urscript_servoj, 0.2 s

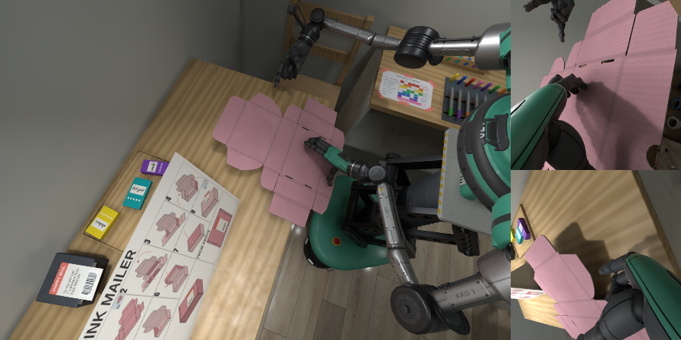R joints 45 27 -15 48 90 -85 50, 578 -203 927, -18 98 1, 54 11 -83, 72, tips 15 -12 123, 16 106 124, 6 43 75, -10 40 66, -22 39 60. L joints 12 34 -66 117 -31 -56 36, 369 11 790, 49 17 -86, -69 67 -27, 96, tips 14 36 106, 21 -127 109, 4 -130 109, -13 -131 105, -31 -124 85. Torso joints 303. Base. Camera 472 417 1570, 11 -36 -93, -93 -36 2
servoj([0.7825, 0.4725, -0.2538, 0.8335, 1.5781, -1.4882, 0.8739]) # right
rq_move(64) # right
set_thumb([0.015, -0.012, 0.123]) # right
set_index([0.016, 0.106, 0.124]) # right
set_middle([0.006, 0.043, 0.075]) # right
set_ring([-0.010, 0.040, 0.066]) # right
set_little([-0.022, 0.039, 0.060]) # right
servoj([0.2167, 0.5859, -1.1567, 2.0371, -0.5407, -0.9752, 0.6291]) # left
rq_move(0) # left
set_thumb([0.014, 0.036, 0.106]) # left
set_index([0.021, -0.127, 0.109]) # left
set_middle([0.004, -0.130, 0.109]) # left
set_ring([-0.013, -0.131, 0.105]) # left
set_little([-0.031, -0.124, 0.085]) # left
set_torso([0.303])
set_base([0.000, 0.000, 0.0000])

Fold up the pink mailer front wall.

servoj([0.8065, 0.4225, -0.2718, 0.7499, 1.5583, -1.4531, 0.8253]) # right
rq_move(66) # right
set_index([0.015, 0.106, 0.124]) # right
set_ring([-0.010, 0.040, 0.067]) # right
set_little([-0.021, 0.038, 0.060]) # right
servoj([0.2193, 0.5840, -1.1574, 2.0269, -0.5335, -0.9772, 0.6250]) # left
set_thumb([0.016, 0.036, 0.107]) # left
set_index([0.023, -0.123, 0.112]) # left
set_middle([0.004, -0.131, 0.108]) # left
set_ring([-0.013, -0.130, 0.105]) # left
set_little([-0.031, -0.125, 0.084]) # left
set_base([0.000, 0.000, -0.0001])
